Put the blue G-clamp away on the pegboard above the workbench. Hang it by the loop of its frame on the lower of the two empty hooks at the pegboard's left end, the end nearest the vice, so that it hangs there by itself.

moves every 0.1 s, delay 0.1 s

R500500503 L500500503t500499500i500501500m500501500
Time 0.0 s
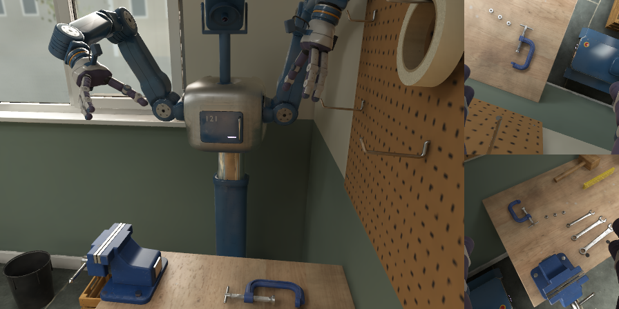C519 R429531438564560453441500419126t500425646i512574647m488574647e402481550 L535521432468595493482501598126t500575645i512426647m488426647e558479521

R499498502 L499501502499502498500t500488500i500512500m500512500
R499498502 L494507500499505495500i500512500m500512500
L488516497498511491500t500490500i500511500m500511500
L482524494497517486500t500493500i500511500m500511500
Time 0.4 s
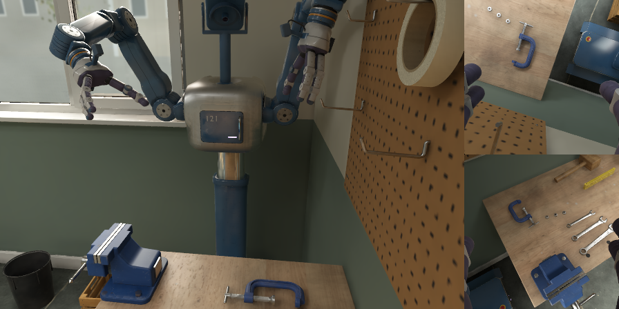C519 R430531438564561453441500419126t500425646i512574647m488574647e402481550 L534523431472596493487503599110t500564646i512437647m488437647e556479521

L479531493497520484500t500494500i500511500m500511500
L479535493498522485500t500494500i500511500m500511500
L482539492500524487500t500494500i500511500m500511500
L485541491501525490500t500493500i500511500m500511500
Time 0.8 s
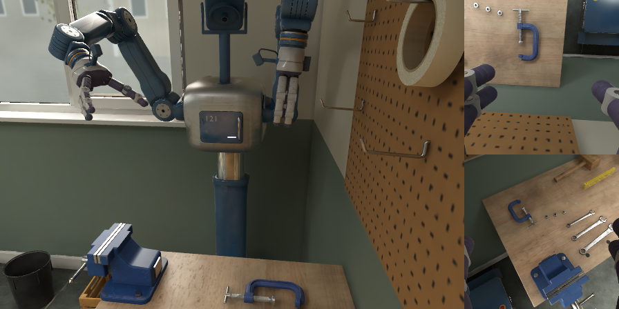C519 R429531438564561453441500419126t500425646i512574647m488574647e402481550 L525537427492600496518506598089t500556646i512450647m488450647e543480517

L487546490502525492500t500492500i500511500m500511500
L488549489503525495500t500491500i500512500m500512500
L489552489503525498500t500491500i500512500m500512500
L491554490503525500500t500491500i500512500m500512500
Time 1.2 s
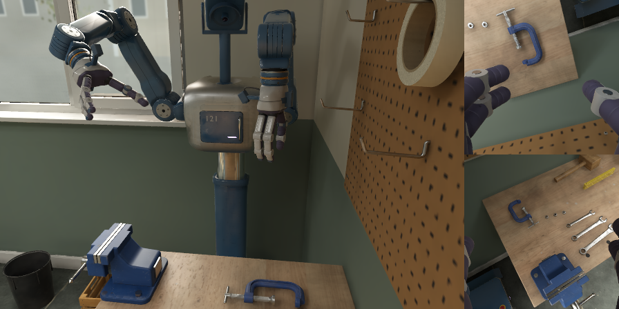C519 R429531438564561453441500419126t500425646i512574647m488574647e402481550 L520556422502600501552498585066t500547646i512464647m488464647e534486508

L492554491503524501500t500491500i500511500m500511500
L493553492502524502500t500489499i500506499m500506499
L492553493501524502500t500488499i500504499m500504499
L491553493501524502500t500488500i500502500m500502500
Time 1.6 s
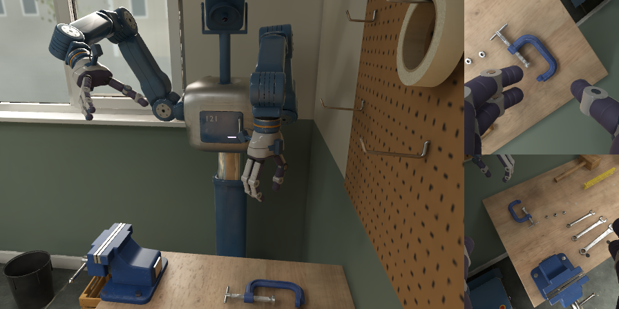C519 R429531437564561453441500419126t500425646i512574647m488574647e402481550 L517580417502600505579496561042t500535646i512475647m488475647e530495497

L490553494500525502500t500495499i500507499m500507499
L491553494499525502500t500496500i500501500m500501500
L491552495499525502500t500492498i500505499m500505499
L491554496498526502500t500485495i500509497m500509497
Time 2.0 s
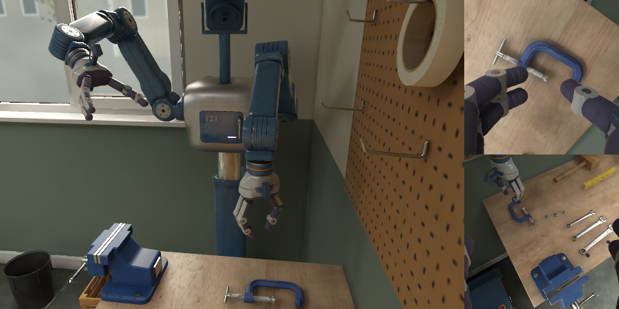C519 R429531438564561453441500419126t500425646i512574647m488574647e402481550 L513603413501600505595498530030t500526645i512479646m488479646e527505488

L492551497497524502500t500500501i500498501m500498501
L492550498497523503500t500505502
L494540499498519503500i500493502m500493502
L496528501498513502500
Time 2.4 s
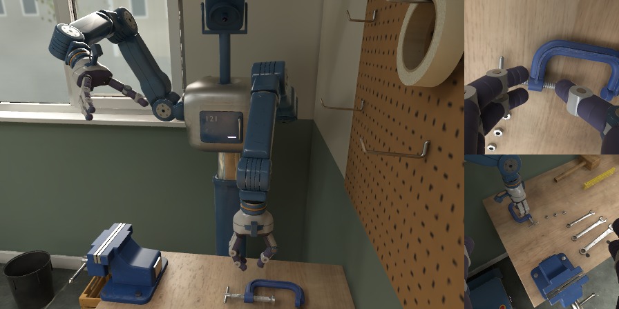C519 R429531438564561453441500419126t500425646i512574647m488574647e402481550 L509625411499600502600501495027t500522645i512479647m488479647e525518481

L498513502498507501500
hold
hold
L500498503
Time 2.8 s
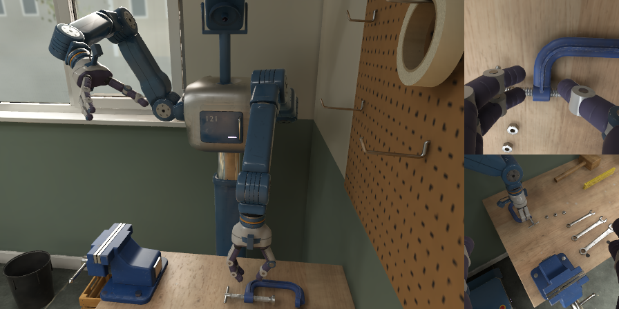C519 R429531438564561453441500419126t500425646i512574647m488574647e402481550 L508630410498600501599502486030t500524645i512477647m488477647e524523479

hold
hold
hold
L500498504
hold
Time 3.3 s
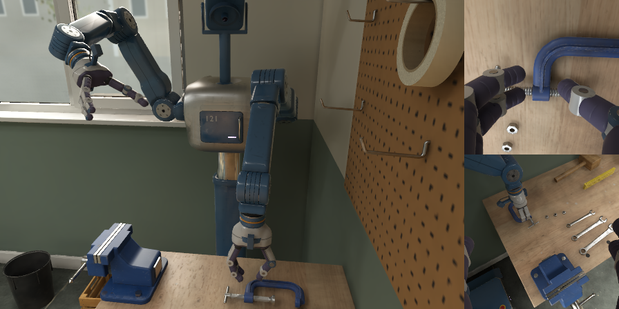C519 R429531437564561453441500419126t500425646i512574647m488574647e402481550 L509630410498600501599502487030t500524645i512477647m488477647e524523479

hold
hold
hold
L500500502
L500502502
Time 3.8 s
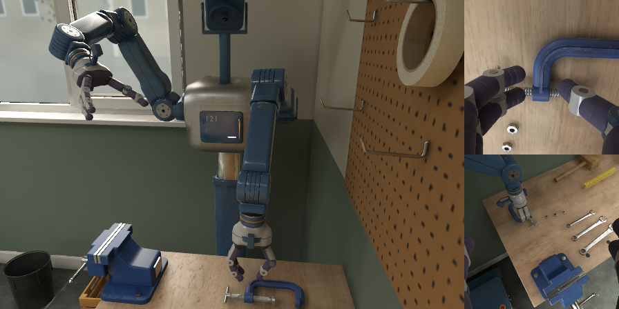C519 R429531438564561453441500419126t500425646i512574647m488574647e402481550 L509630410498600501599502487030t500524645i512477647m488477647e524522479

L500504502
L499504502
L499505502
L500505502
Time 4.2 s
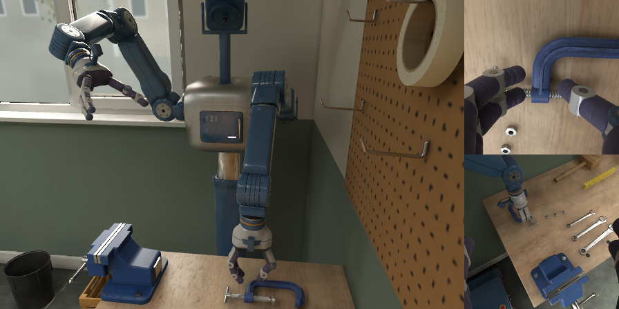C519 R429531438564561453441500419126t500425646i512574647m488574647e402481550 L509632410498600501599502487030t500524645i512477647m488477647e525524478

L500504501
L500504501
L500504502
L500504502499500500500
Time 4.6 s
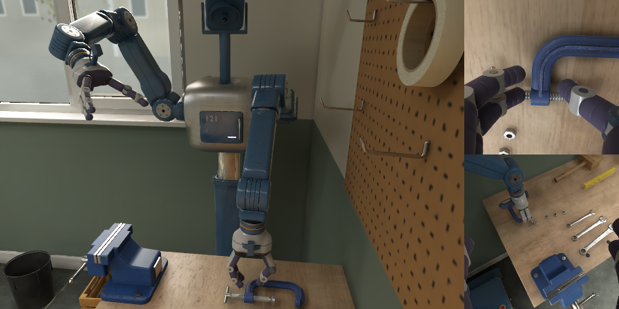C519 R429531438564561453441500419126t500425646i512574647m488574647e402481550 L509634409498600501599502487030t500524645i512477647m488477647e525526477

L500504502
L500505503
L500505503
L499505503
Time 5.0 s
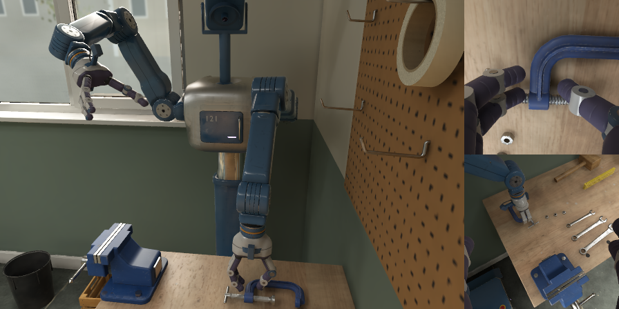C519 R429531438564561453441500419126t500425646i512574647m488574647e402481550 L509637409498600500599502487030t500524645i512477647m488477647e525528477

L499505503
L499504503
L500504503
L500504504
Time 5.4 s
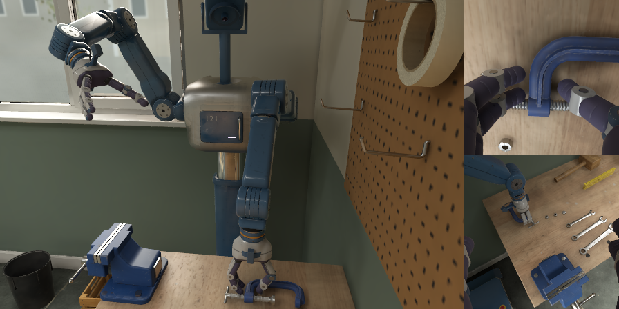C519 R429531438564561453441500419126t500425646i512574647m488574647e402481550 L509639409498600500599502487030t500524645i512477647m488477647e525530476

L500505504
L500505503
L500505503
R500500502500500500500 L500499504
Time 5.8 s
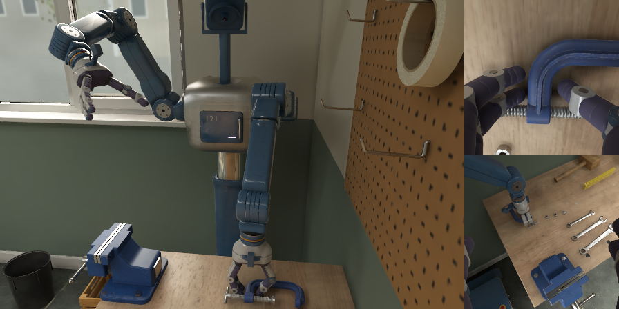C519 R429531438564561453441500419126t500425646i512574647m488574647e402481550 L509642409499600500599501487030t500524645i512477647m488477647e525531476

L499498503
hold
R500499502
L500499504
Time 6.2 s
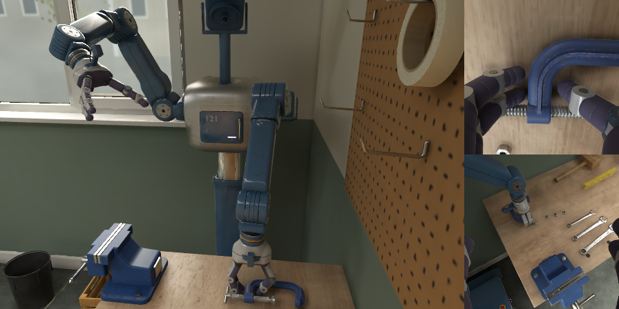C519 R430532437564561453441500419126t500425646i512574647m488574647e402481550 L509642409499600500599501487030t500524645i512477647m488477647e525531476

hold
Lt500496500i500505500m500505500
L500501502
L499503502t500496500i500506500m500506500
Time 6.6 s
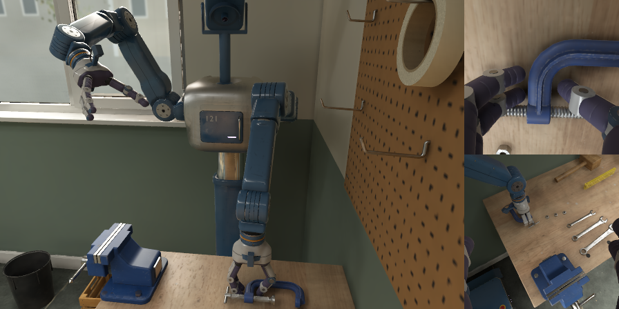C519 R430532438564561453441500419126t500425646i512574647m488574647e402481550 L509642409499600500599501487029t500523645i512478647m488478647e525531476

Lt500496500i500506500m500506500
Lt500496500i500506500m500501500
L500504503t500496500i500506499
L501504503t500499500i500501499m500502499
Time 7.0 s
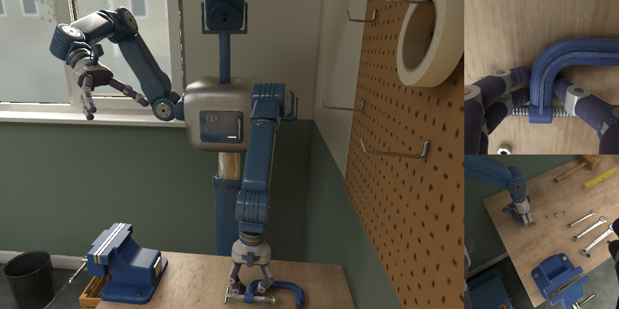C519 R430531438564560453441500419126t500425646i512574647m488574647e402481550 L509642409498600500599501487020t500519645i512483647m488482647e525532475

Lt500490497i500508497m500509497
Lt500481492i500516494m500517494
Lt500475488i500522491m500521492
Li500520491m500519492
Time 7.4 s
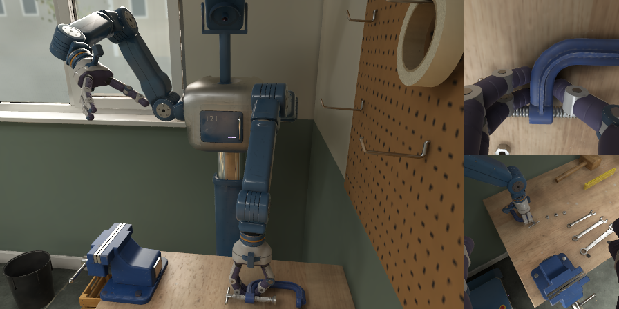C519 R430531438564561453441500419126t500425646i512574647m488574647e402481550 L509642409499600500599501487015t500517645i512485646m488485646e525532475

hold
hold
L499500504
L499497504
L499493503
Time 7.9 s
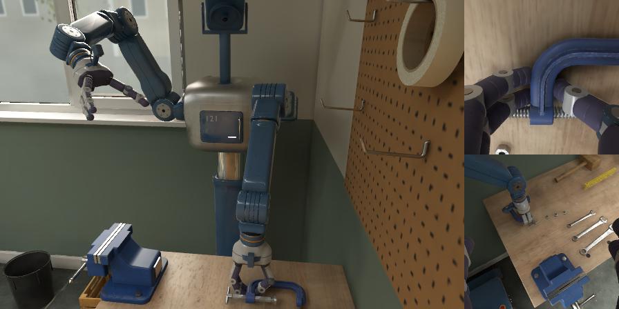C519 R430532438564561453441500419126t500425646i512574647m488574647e402481550 L509642409499600500599501487014t500517644i512486646m488486646e525532475

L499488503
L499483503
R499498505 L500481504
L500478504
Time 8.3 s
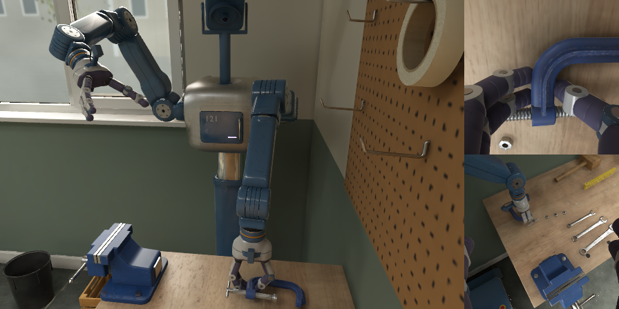C519 R430532437564561453441500419126t500425646i512574647m488574647e402481550 L509638409498600500599502487014t500518645i512486645m488487645e525529476

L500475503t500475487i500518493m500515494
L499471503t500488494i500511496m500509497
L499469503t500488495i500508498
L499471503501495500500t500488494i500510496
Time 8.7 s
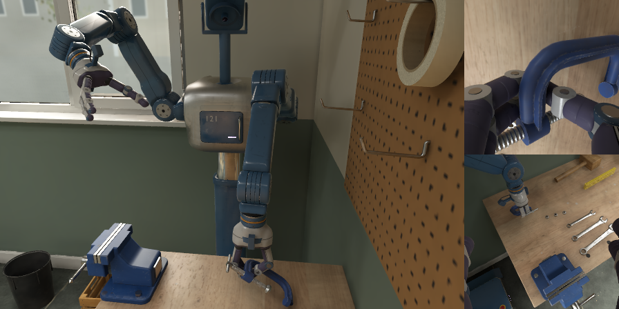C519 R430532437564561453441500419126t500425646i512574647m488574647e402481550 L509628409498600500599502487000t500503640i512497642m488497642e525523479

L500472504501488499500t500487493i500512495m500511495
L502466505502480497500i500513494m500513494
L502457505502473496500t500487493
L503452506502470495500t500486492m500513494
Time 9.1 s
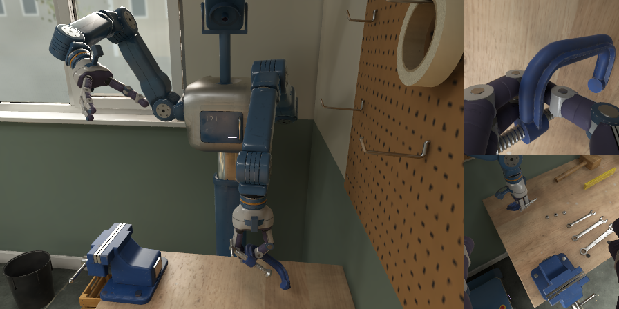C519 R430532437564561453441500419126t500425646i512574647m488574647e402481550 L509616409500600502600499508000t500503640i512498643m488497643e525517482

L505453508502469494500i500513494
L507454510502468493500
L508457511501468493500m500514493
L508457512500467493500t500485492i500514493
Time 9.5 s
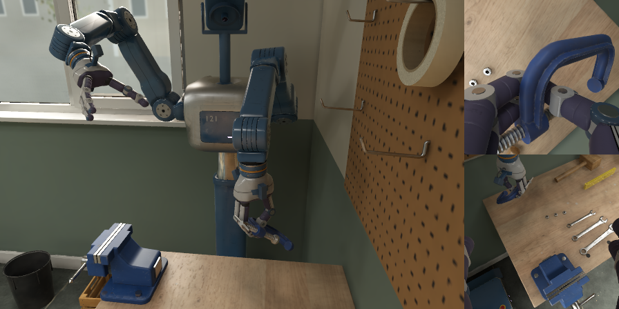C519 R430532438564561453441500419126t500425646i512574647m488574647e402481550 L512597410507600505586492551000t500503641i512498643m488497644e525509486

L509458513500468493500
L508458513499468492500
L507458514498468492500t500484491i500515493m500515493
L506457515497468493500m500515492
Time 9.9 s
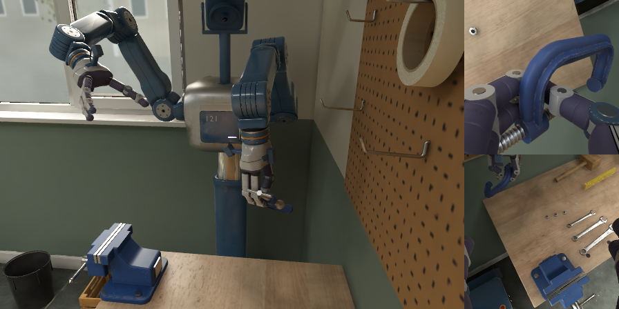C519 R430532437564561453441500419126t500425646i512574647m488574647e402481550 L515578412514599506552487585000t500502641i512497644m488497644e525503491

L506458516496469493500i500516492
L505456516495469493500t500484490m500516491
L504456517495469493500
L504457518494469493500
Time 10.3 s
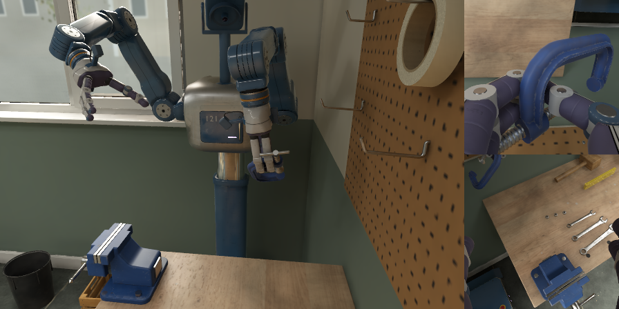C519 R430532437564561453441500419126t500425646i512574647m488574647e402481550 L517559416519598505508493599000t500502642i512498644m488498644e525497497

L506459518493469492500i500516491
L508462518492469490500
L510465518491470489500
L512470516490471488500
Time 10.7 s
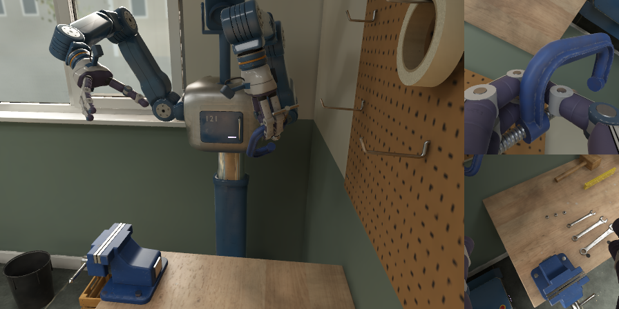C519 R430532437564561453441500419126t500425646i512574647m488574647e402481550 L519541420529596503464509593000t500502642i512498644m488498644e524493502

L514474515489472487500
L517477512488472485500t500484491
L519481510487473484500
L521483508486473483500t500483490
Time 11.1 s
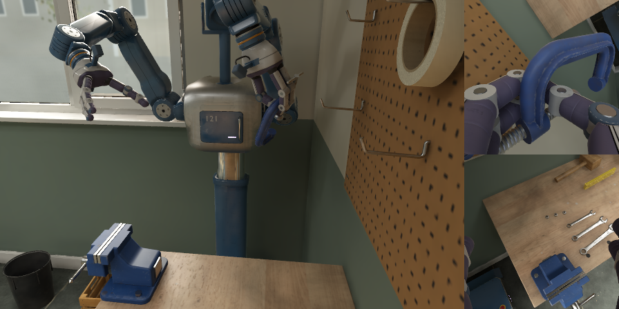C519 R430532438564561453441500419126t500425646i512574647m488574647e402481550 L525529423546589500434534567000t500503642i512498644m488498644e523491505

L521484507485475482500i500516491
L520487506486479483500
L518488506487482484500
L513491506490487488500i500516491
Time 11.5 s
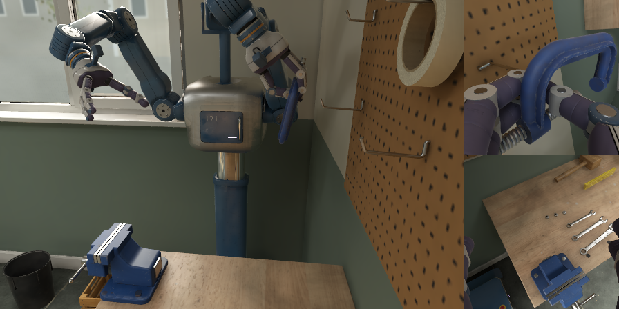C519 R430532437564561453441500419126t500425646i512574647m488574647e402481550 L534522423565576501428561532000t500503642i512498644m488499644e521492504

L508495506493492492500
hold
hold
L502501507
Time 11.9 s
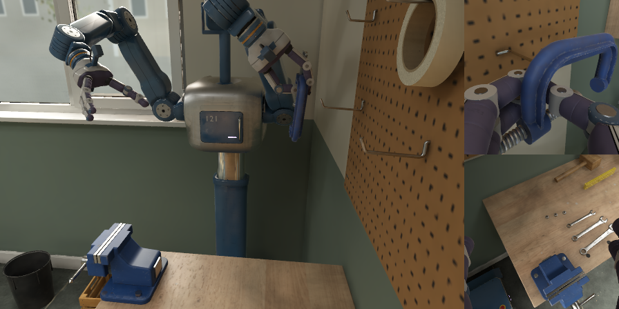C519 R430532437564561453441500419126t500425646i512574647m488574647e402481550 L537519423572570501431570519000t500503642i512499644m488499644e520493503

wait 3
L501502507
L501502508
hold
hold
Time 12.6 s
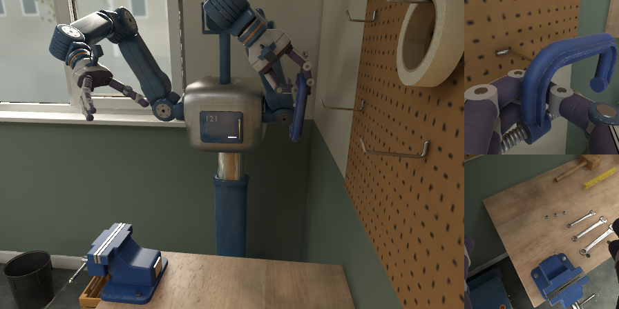C519 R430532437564561453441500419126t500425646i512574647m488574647e402481550 L537519423572570502431570519000t500503642i512499644m488499644e520493504

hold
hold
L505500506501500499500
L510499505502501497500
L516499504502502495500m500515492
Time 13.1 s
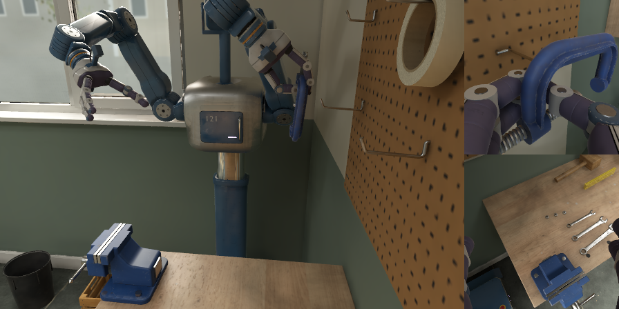C519 R430532437564561453441500419126t500425646i512574647m488574647e402481550 L537519423572569502432570519000t500503642i512499644m488499644e520493504

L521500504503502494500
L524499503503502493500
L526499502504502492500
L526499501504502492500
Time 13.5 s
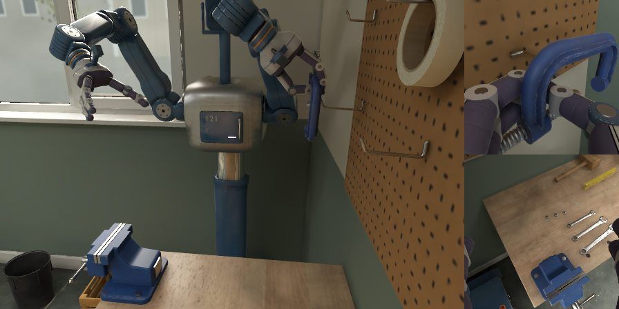C519 R430532437564561453441500419126t500425646i512574647m488574647e402481550 L545519423577563503438575523000t500503642i512499644m488499644e523491504

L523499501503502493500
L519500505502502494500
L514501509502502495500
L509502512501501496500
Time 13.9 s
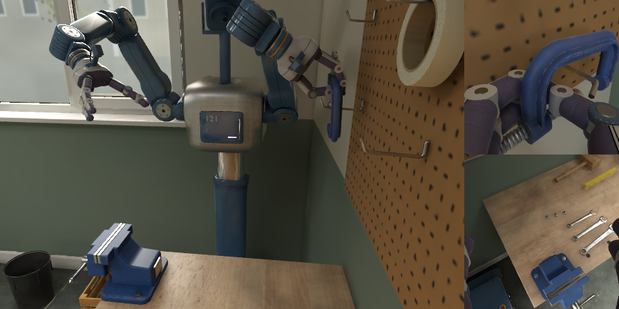C519 R430532437564561453441500419126t500425646i512574647m488574647e402481550 L556520422583555504446579528000t500503642i512499644m488499644e526490504

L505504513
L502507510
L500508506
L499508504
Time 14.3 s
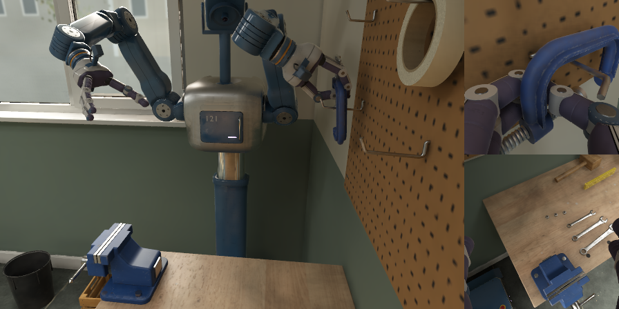C519 R430532438564561453441500419126t500425646i512574647m488574647e402481550 L559522425585552504449581529000t500503642i512499644m488499644e526488508

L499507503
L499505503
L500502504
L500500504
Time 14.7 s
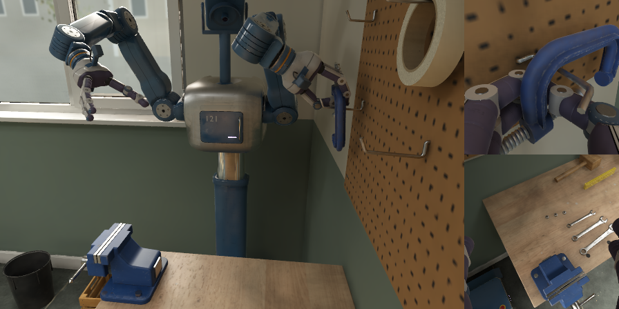C519 R430532437564561453441500419126t500425646i512574647m488574647e402481550 L558526425585552504449581529000t500503642i512499644m488499644e526488508

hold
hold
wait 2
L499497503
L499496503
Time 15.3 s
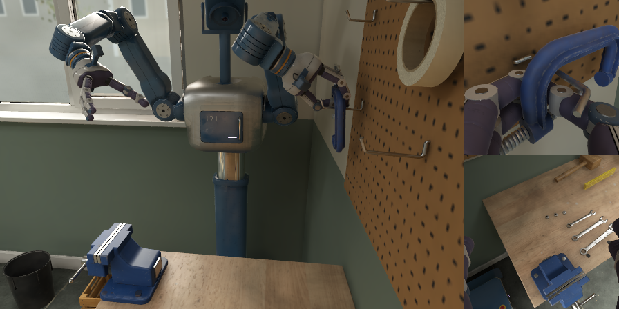C519 R430532437564561453441500419126t500425646i512574647m488574647e402481550 L559526425585552504449581529000t500503642i512499644m488499644e526488508

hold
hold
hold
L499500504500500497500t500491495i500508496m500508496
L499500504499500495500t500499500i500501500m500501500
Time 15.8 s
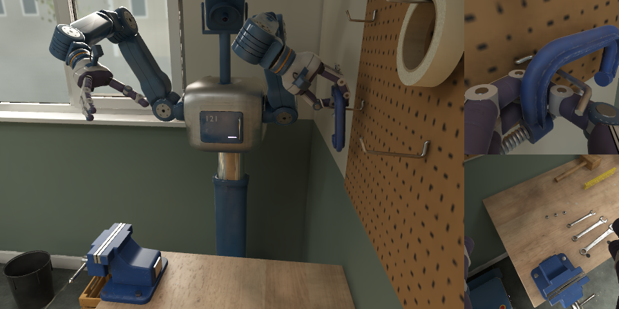C519 R430532437564561453441500419126t500425646i512574647m488574647e402481550 L558526425585552504449581529000t500503642i512499644m488499644e526488508

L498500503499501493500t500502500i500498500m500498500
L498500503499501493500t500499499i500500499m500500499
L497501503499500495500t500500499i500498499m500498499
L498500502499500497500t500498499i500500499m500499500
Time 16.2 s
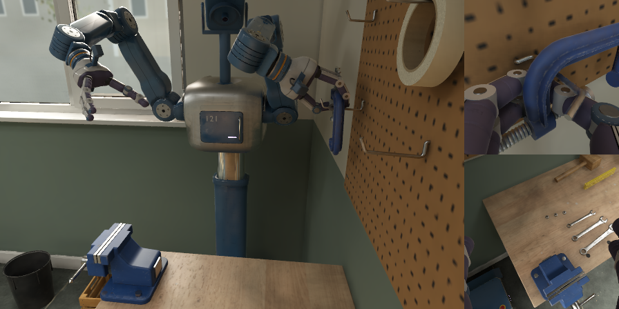C519 R430532437564561453441500419126t500425646i512574647m488574647e402481550 L558527425589544503457585529000t500507643i512498644m488498644e523489508

L497499502t500511500i500487501m500487501
L497498502501500501500t500510501i500490502m500489502
L495498502501500504500t500518501i500483502m500483502
L494498502501501505500t500513501i500490502m500490502
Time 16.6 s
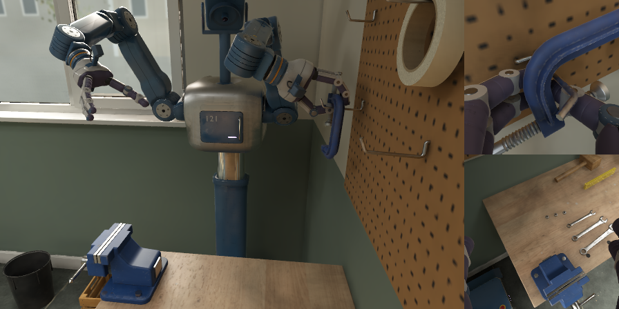C519 R430532438564561453441500419126t500425646i512574647m488574647e402481550 L557527425590542504458586528009t500515644i512489645m488489645e522490507

L491497503500501505500t500514500i500490501m500491501
L489497504500500505500t500507500m500494500
L487497505501500505500t500502500m500496500
L486496504501500505500t500495501
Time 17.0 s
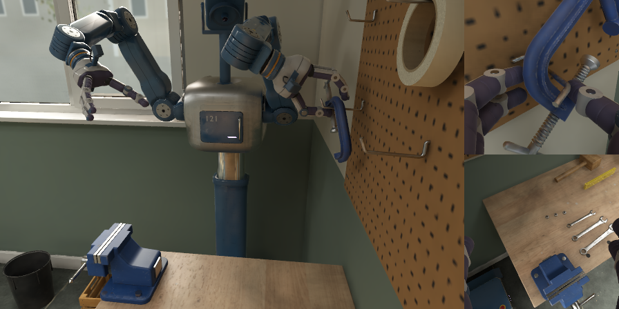C519 R430532438564561453441500419126t500425646i512574647m488574647e402481550 L554526425587549504452583529037t500532645i512477646m488478647e522490507

L483493505501501506500
L480491506500500509500t500501500m500501500
L478491508499499512500t500499500i500501500m500498500
L477492509498497515500t500502500i500497500m500495500
